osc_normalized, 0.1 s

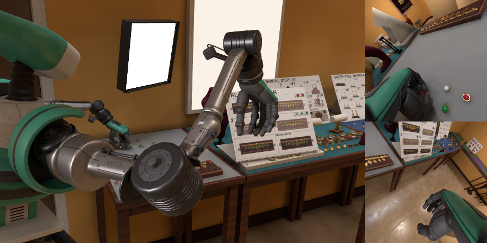R 419 -442 338, -19 0 -98, 98 0 -19, 36, tips 15 21 124, 21 72 125, 4 72 125, -12 73 122, -27 75 109. L 567 332 7, 4 -5 -100, -59 81 -6, 1, tips 18 -34 106, 19 -56 108, 6 -44 70, -10 -40 62, -21 -39 56. Base. Camera -219 -862 600, 67 67 -31, 71 -70 2

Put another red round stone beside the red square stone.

[0.000, 0.000, 0.000, 0.000, 0.000, 0.000, 0.24, 0.000, 0.000, 0.000, 0.000, 0.000, 0.000, 0.000, 0.000, 0.000, 0.000, 0.000, 0.000, 0.000, 0.000, 0.000, 0.019, -0.059, 0.025, 0.000, 0.000, 0.000, 1.00, 0.000, 0.000, 0.000, 0.000, 0.000, 0.000, 0.000, 0.000, -0.008, 0.000, 0.000, 0.000, -0.001, -0.006, -0.007, 0.000, 0.000, 0.000]
